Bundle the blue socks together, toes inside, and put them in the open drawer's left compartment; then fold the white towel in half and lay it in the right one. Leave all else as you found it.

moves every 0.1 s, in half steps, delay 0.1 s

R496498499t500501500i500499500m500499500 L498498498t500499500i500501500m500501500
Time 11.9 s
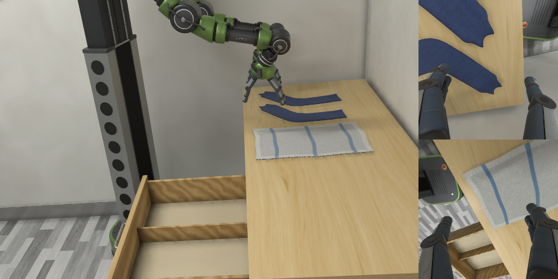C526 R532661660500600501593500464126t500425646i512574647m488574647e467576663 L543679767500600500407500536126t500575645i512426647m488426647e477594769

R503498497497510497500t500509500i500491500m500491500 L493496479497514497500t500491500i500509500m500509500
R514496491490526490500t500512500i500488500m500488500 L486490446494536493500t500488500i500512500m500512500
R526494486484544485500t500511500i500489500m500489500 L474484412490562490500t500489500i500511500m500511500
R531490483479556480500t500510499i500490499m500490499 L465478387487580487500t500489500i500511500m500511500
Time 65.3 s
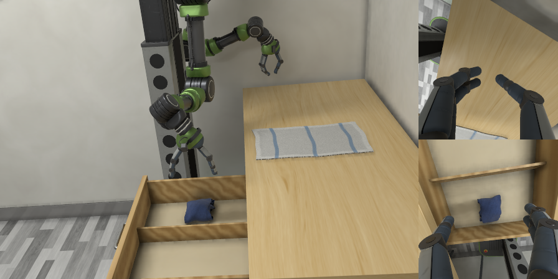C526 R463688584499599490400500510125t500428646i512571647m488571646e472648672 L554673782499600501596500529025t500522645i512480646m488480646e457641799

R534486509t500503499i500496500m500495500 L505502472t500505500i500495500m500495500
R570474517t500511499i500489500m500488500 L513504438500504500500t500513500i500486500m500486500
R613468528500500498500i500489500m500488500 L520508402498508500500t500521500i500479500m500479500
R637470533500498496500t500511500i500489500m500488500 L526508379498512500500t500521500i500479500m500479500
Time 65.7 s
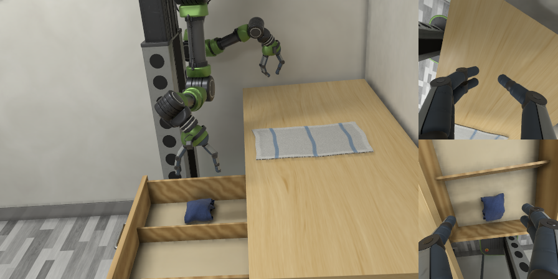C526 R469686585498600490400499510112t500435646i512564647m488563647e472648674 L555674777500600501596500528039t500529645i512473647m488472646e460642801

R651476537500498494500t500512500i500490500m500488500 L528510367498512500500
R655478537502498494500t500512500i500489500m500488500 L527508363500512500500
R655480537502498492500t500511500i500489500m500495500 L525508361498512500500
R655482537502498492500t500505500i500496500m500495500 L525508359498512500500
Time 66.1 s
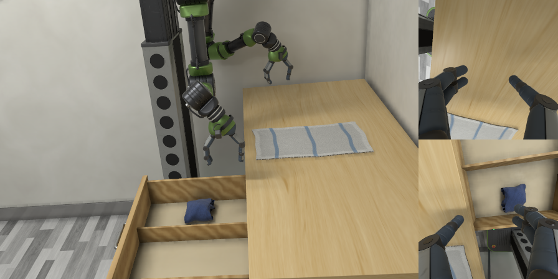C526 R494682591500600491400501509085t500449645i512551647m488549647e474648681 L560675755500600501598500521074t500546645i512456647m488455646e476646802

R653484543500498492500t500503500i500496500 L525508359498514500500
R653486549500498492500t500503500i500499500m500497500 L527508357498514498500
R649490559502496496500t500509500i500494500m500493500 L527508357498514500500
R647494567504496498500t500503500i500499500m500498500 L527508355498512500500
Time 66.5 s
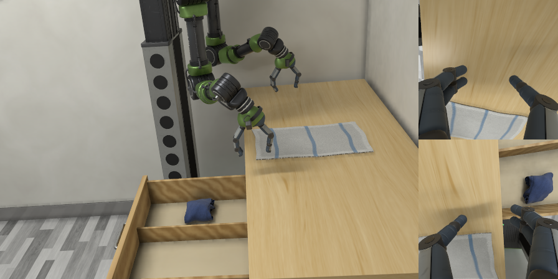C526 R519680598503600491400504508076t500453645i512547647m488546647e473648683 L564677732500600501599500514075t500547645i512455646m488455646e490648792

R643498575506496500500t500499500m500501500 L527508353498512500500
R640502581506498502500t500496500m500502500 L527508353498512498500
R638504585508498502500m500502500 L527508353498514498500
R636504589506498502500 L527506355498514500500
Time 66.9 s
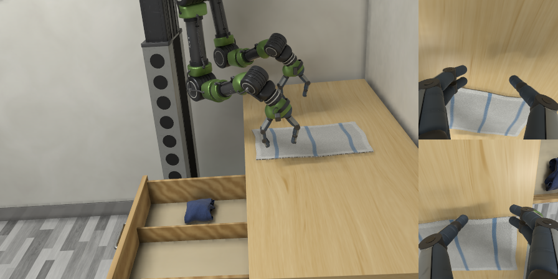C526 R542680610502600495400502506074t500455646i512545647m488545647e474648681 L569679708500600501600500507075t500547645i512455646m488455646e502647776

R632506590506498502500 L525506357498514500500
R626504586506498502500 L525506363498512500500
R609504576506498502500 L522506382498510500500
R591502562506498500500 L518504404498508500500
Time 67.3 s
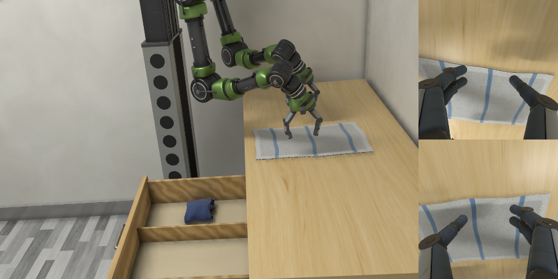C526 R564681624500600498400500505075t500454646i512546647m488545647e479648677 L574680684500600501600500499075t500547645i512455646m488455646e511642759

R557500541 L509502440
hold
L500498492498502498500
R500498504
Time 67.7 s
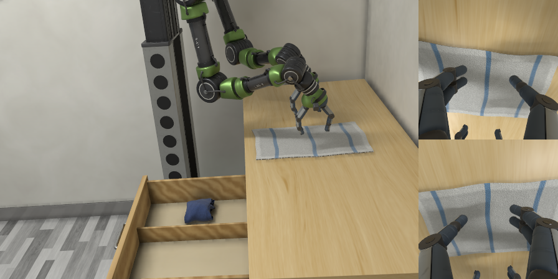C526 R573681630500600500400500504075t500454646i512546647m488545647e484648674 L575681674500600500600500497075t500547645i512455646m488455646e515637749

hold
hold
hold
L498500504
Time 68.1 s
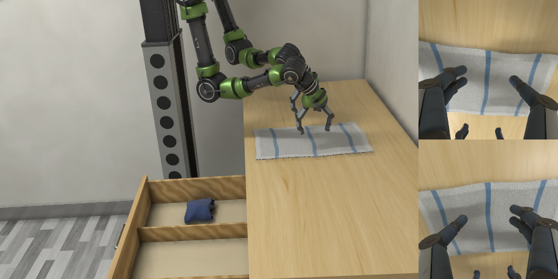C526 R574681630500600500400500504075t500454646i512546647m488545647e484648674 L576681674501600500600499496075t500547645i512455646m488455646e515637749

L498498506
L498498506
hold
hold
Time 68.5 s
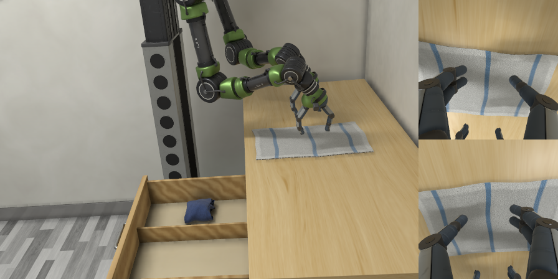C526 R574681630500600500400500504075t500454646i512546647m488545647e484648674 L576681674501600500600499496075t500547645i512455646m488455646e515637750

hold
R498512500t500505500i500496500m500495500 L498512500t500495500i500505500m500505500
R496526500 L496528500
R494542498t500505500i500496500m500495500 L496544498t500495500i500505500m500505500
R494548498t500505500i500495500m500495500 L494552496t500495500i500505500m500505500
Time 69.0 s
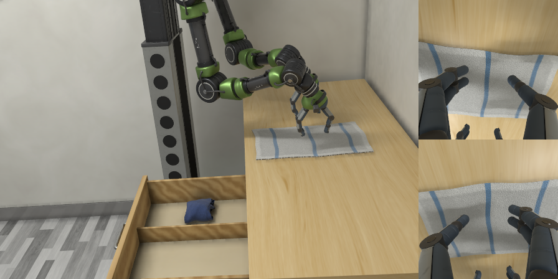C526 R573684630500600500400500504068t500458646i512543647m488542647e484648674 L575683674500600500600500496067t500543645i512459646m488459646e515637750

R496550496t500505500i500495500m500495500 L494554496t500495500i500505500m500505500
R496550498t500505500i500495500m500495500 L494552496t500495500i500505500m500505500
R496548498t500505500i500495500m500495500 L494548498t500495500i500505500m500505500
R494544500498500500500t500505500i500495500m500495500 L494544498500500502500t500495500i500505500m500505500
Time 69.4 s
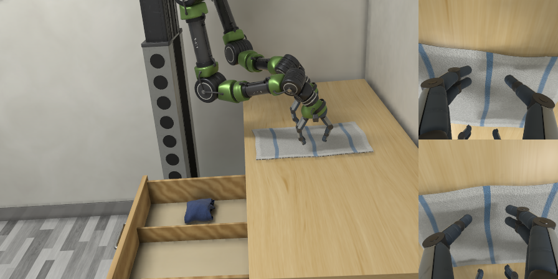C526 R573692629500600500400500504057t500463646i512538647m488537647e483648675 L575692673500600500600500496057t500538645i512464647m488464646e515637750

R496536500t500505500i500495500m500495500 L496538498t500495500i500505500m500505500
R496530500t500505500i500494500m500495500 L496532500t500495500i500505500m500505500
R498524500t500505500i500494500m500495500 L498524502t500495500i500505500m500505500
R498518502t500505500i500494500m500495500 L498520502t500495500i500505500m500505500
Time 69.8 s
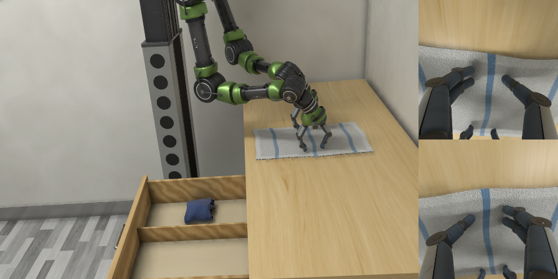C526 R572699629500600500400500504046t500469646i512532647m488531647e482648676 L574699673499600500600501496046t500532645i512469647m488469646e515637749

R498510502t500505500i500494500m500495500 Lt500495500i500505500m500505500
Rt500505500i500494500m500495500 Lt500495500i500505500m500505500
R500508502t500505500i500494500m500495500 Lt500495500i500505500m500505500
Rt500505500i500494500m500495500 L500508504500500500500t500495500i500505500m500505500
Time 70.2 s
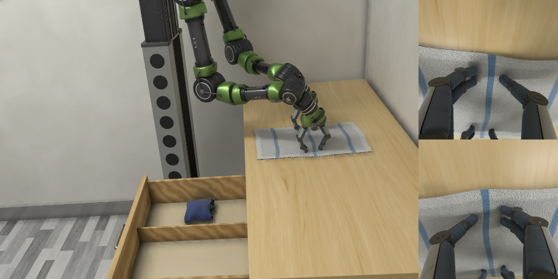C526 R572699629500600499400500504037t500474646i512527647m488527647e482648676 L574700673500600500600500496037t500527645i512474647m488473646e515636749

Rt500505500i500494500m500495500 Lt500495500i500505500m500505500
Rt500505500i500494500m500495500 L498508504t500495500i500505500
Rt500505500i500494500m500495500 Lt500495500i500505500m500504500
Rt500505500i500494500m500495500 Lt500495500i500505500m500504500
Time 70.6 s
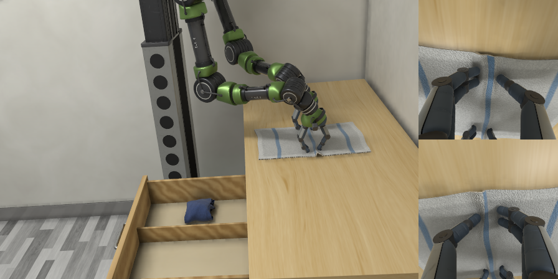C526 R572700629500600499400500504027t500479646i512523647m488523647e482648676 L574700673500600500600500496028t500523645i512478646m488478646e515636749

Rt500505500i500494500m500495500 Lt500496500m500504500
Rt500505500i500495500m500495500 Lt500496500i500504500m500504500
Rt500505500i500495500m500496500 Lt500496500i500504500m500504500
Rt500505500i500495500m500496500 Lt500496500i500504500m500504500
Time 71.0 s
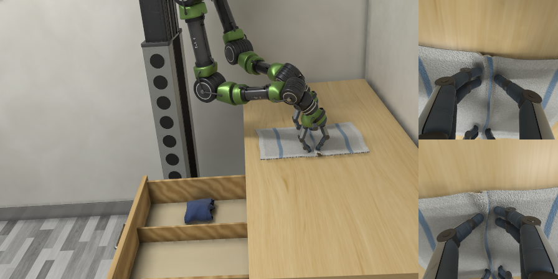C526 R573700629500600499400500504017t500484646i512517647m488518646e482648676 L574700673500600500600500496019t500518645i512482646m488482646e515636749

Rt500505500i500495500m500496500 Lt500496500i500504500
Rt500506500i500495500m500496501 Lt500496500i500504500m500504500
Rt500506500i500495500m500496501 Lt500496500i500504500
Rt500504499i500495500m500496500 Lt500496500i500504500m500503500
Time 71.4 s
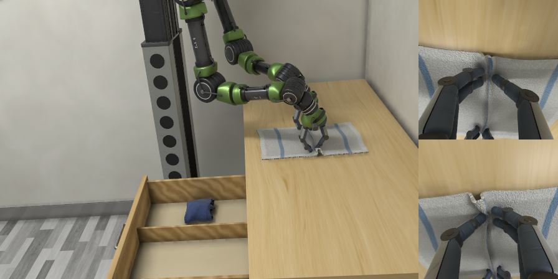C526 R573700629500600499400500504009t500489646i512513647m488515646e482648676 L574700673500600500600500496012t500514645i512486646m488485646e515636749

Rt500501499i500495500m500495500 Lt500496500i500504500m500503500
Ri500494500m500494500 Lt500496500i500504500m500503500
Ri500499500 Lt500501500i500504500m500503501
Rm500495500 Li500505500m500504501
Rt500508497i500495498m500496498 Lm500504500
Rt500514494i500490496m500491496 Li500505500m500505500
